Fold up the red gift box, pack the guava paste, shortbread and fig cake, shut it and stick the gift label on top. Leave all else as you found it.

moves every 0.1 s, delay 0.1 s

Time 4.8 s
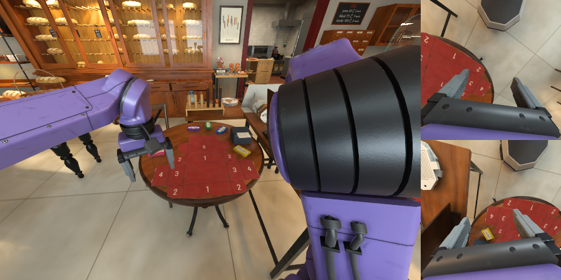C534 R564568348500600500411500454094e527514272 L461576318500600500411500454094e416532248 E473534

hold
R500498500 L500498500
R500493500e500493500 L500493500e500493500
R500486500e500486500 L500486500e500486500
R500477500e500478500 L500477500e500478500
R500470499e501473499 L500470499e501473500
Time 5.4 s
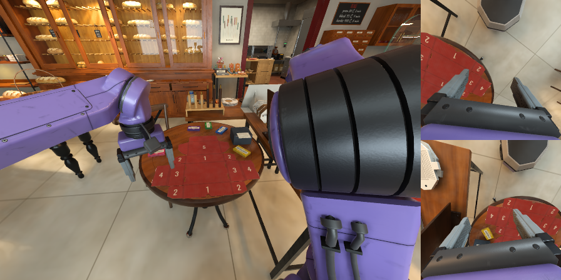C534 R564568348500600500411500454094e527513272 L461575318500600500411500454094e417531248 E473534

R500466500e502471499 L500466500e502470499
R500467500e501470499 L500467500e502470499
R500469500e501471500 L500469500e501470500
R500471500e500471500 L500471500e500471500
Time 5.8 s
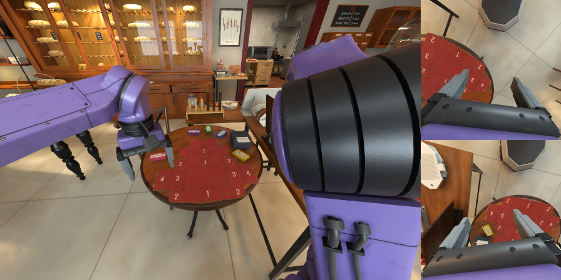C534 R564566348500600500411500454094e527513272 L461574319500600500411500454094e417530248 E473534

R500471500e500471500 L500471500e500471500
R500471500e500471500 L500471500e500471500
R500471499e500471500 L500471500e500471500
R500471499e500471500 L500471500e500471500
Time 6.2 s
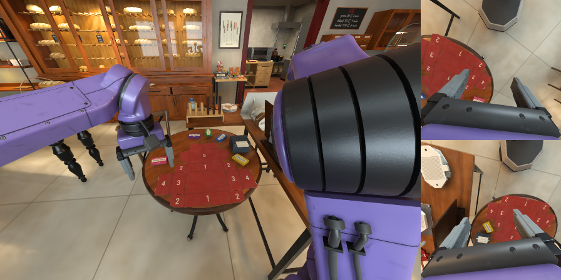C534 R564566348500600500411500454094e527513272 L461574319500600500411500454094e417530248 E473534

R500471500e500471500 L500471500e500471500
R500472500e500471500 L500472500e499471500
R500471500e500471500 L500471499e499471500
R500474500e499471500 L500474499e498472500
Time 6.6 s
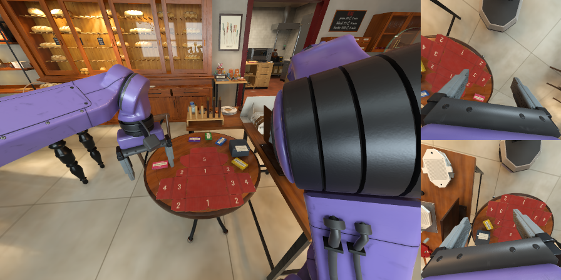C534 R564566348500600500411500454094e527513272 L461574319500600500411500454094e417530248 E473534

R500478500e498473501 L500478500e497474501
R500486500e498480501 L500486500e498482501
hold
hold
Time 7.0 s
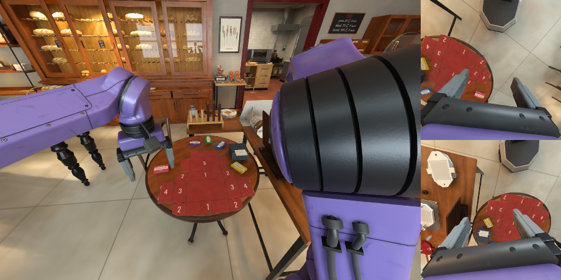C534 R564568348500600500411500454094e527514272 L461575319500600500411500454094e417532248 E473534

hold
hold
hold
R500501499499500500500
R499507498497500500500
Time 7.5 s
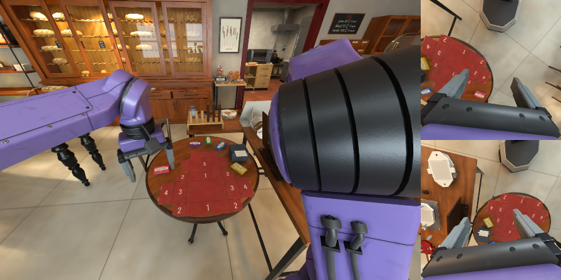C534 R564568348500600500411500454094e527514272 L461576319500600500411500454094e416532248 E473534

R498517496493501501500e507499507
R496530492487502501500e512498512
R494543487481502502500e519497518
R491554481476502501500e525498524
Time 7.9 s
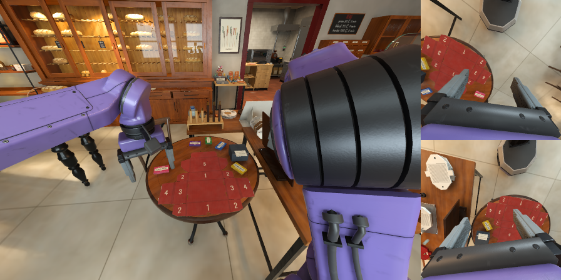C534 R563574347499600492411496455094e530514276 L461576319500600500411500454094e417532248 E473534

R488563474471501501500e530499529
R483567467468499499500e536502533
R479567460466496498500e542505537
R475564454466493497500e547509539
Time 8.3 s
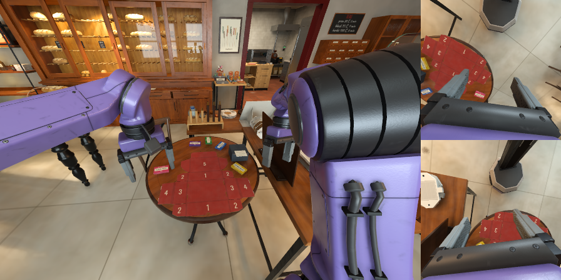C534 R559593338499593462411482459094e540514285 L461576319500600500411500454094e416532248 E473534

R472558450467489496500e552513541
R470550449470485496500e556518541
R470541451476481496500e559524539
R471532455483479497500e562530536
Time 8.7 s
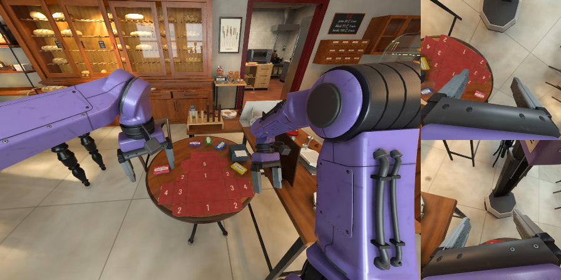C534 R551612323509573433414471457094e556519298 L461576319500600500411500454094e416532248 E473534

R473524462490478498500e564535532
R475517471499479499500e564540528
R478511481507482501500e564545523
R480507492515486503500e563549517
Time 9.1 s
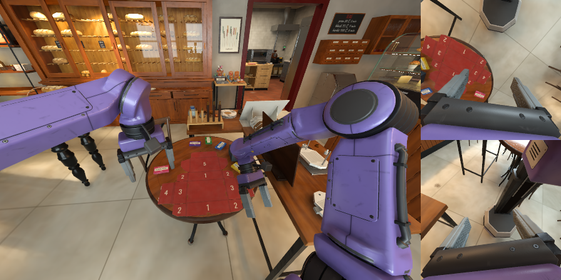C534 R544619312526564428424468444094e570526305 L461576318500600500411500454094e416532248 E473534

R481503503521491505500e561552511
R482499512526497507500e557554505
R483495520530503508500e553554500
R486491525532509510500e549553494
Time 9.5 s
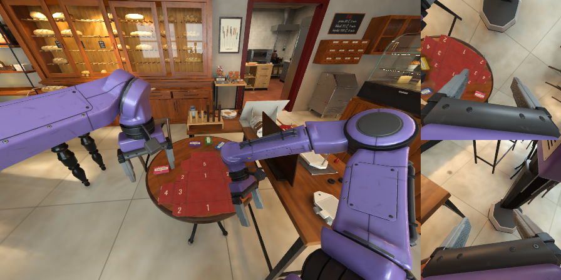C534 R538621311532577445433477429094e589541310 L461576319500600500411500454094e416532248 E473534

R489487529532514511500e543552491
R492485531530517511500e539548488
R496483531528519511500e532542486
R500482530525519510500e526538486
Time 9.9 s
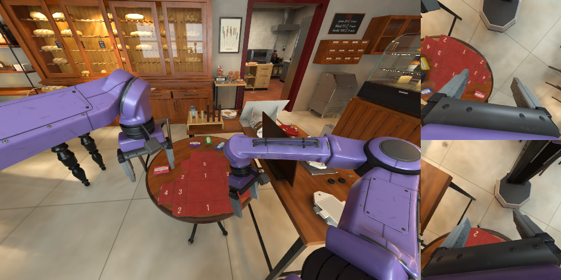C534 R534617319518594471427493432094e603557308 L461576319500600500411500454094e416532248 E473534

R502483526521518509500e521533487
R504485521517516508500
R504488516513513506500
R504492511508509504500
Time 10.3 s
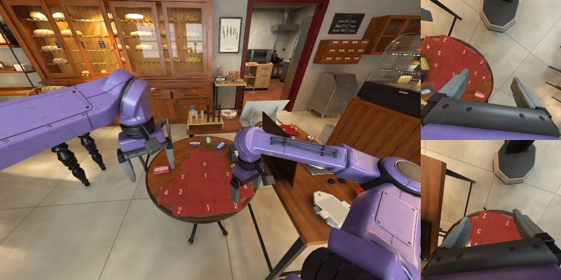C534 R534612328504600493415499447094e610568304 L461576319500600500411500454094e416532248 E473534

hold
R501498503502502501500
hold
hold
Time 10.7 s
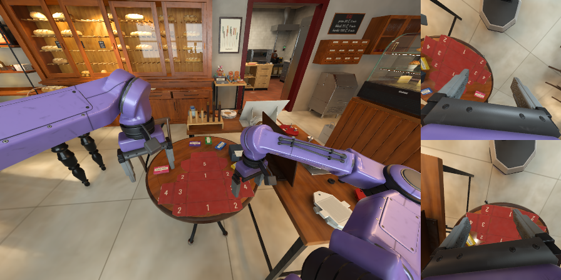C534 R535610331500600500411500454094e612571302 L461576319500600500411500454094e416532248 E473534

hold
hold
L498500501501500500500
L495501502502499502500
L489503505505498503500
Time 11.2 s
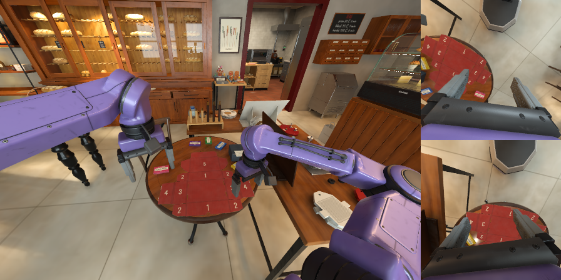C534 R535610331500600500411500454094e612571302 L461576319500600500411500454094e416532248 E473534

L483505509509497506500
L477506513513496507500
L471507516516496509500
L467506518520495510500e483497484
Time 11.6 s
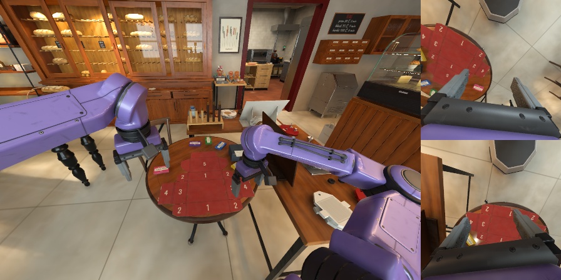C534 R535610331500600500411500454094e612571302 L456577321494599510413499451094e414532246 E473534

L464505520523496510500e480497480
L464504522527497509500e478497476
L466501522530499508500e475499473
L471499520532501506500e473500471
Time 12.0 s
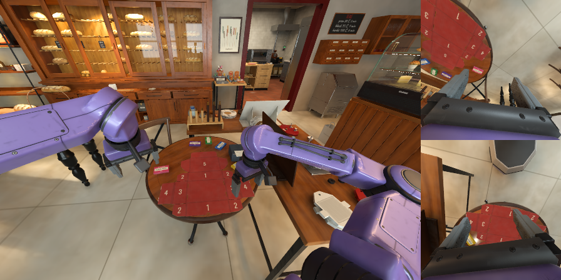C534 R535610331500600500411500454094e612571302 L443579329482591537415504447094e406531239 E473534

L479495519535503503500e473502469
L489491519537506499500e474503469
L502486519538509494500e476505470
L514480518538511489500e479506474
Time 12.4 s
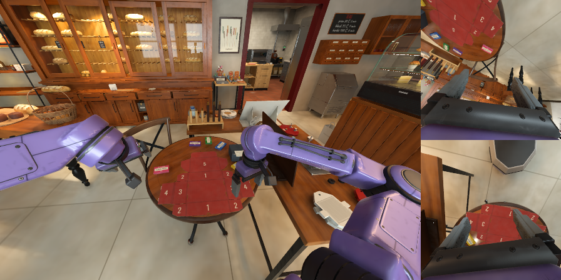C534 R535610331500600500411500454094e612571302 L438578334481574565413519453094e400531232 E473534

L524474518536513484500e484505479
L531471516533515480500e488504483
L537471511528519478500e491503487
L543476502522523477500e492503489
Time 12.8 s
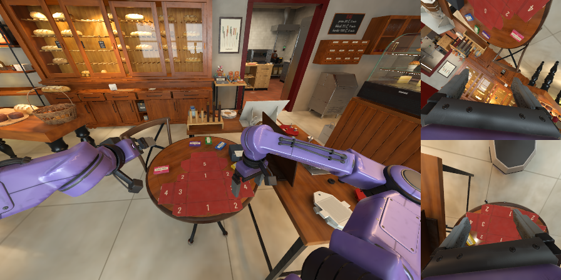C534 R535610331500600500411500454094e612571302 L444570340501545589414546477094e395533225 E473534

L547484491515527477500e492504489
L550496479507530478500e493504490
L550508468498532481500e493504490
L548522458490532485500e494504491
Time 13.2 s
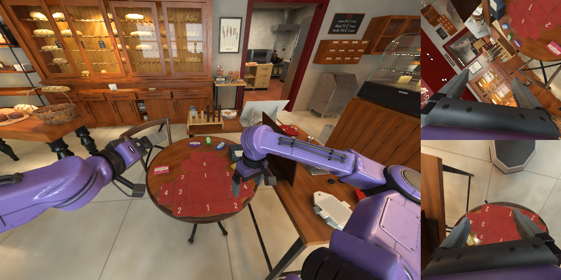C534 R535610331500600500411500454094e612571302 L459565338534526590426567509094e393534221 E473534

L541534450482531489500e494504491
L532545443476529494500e494504491
L521556438470526500500e495503491
L508563436466522506500e495503491
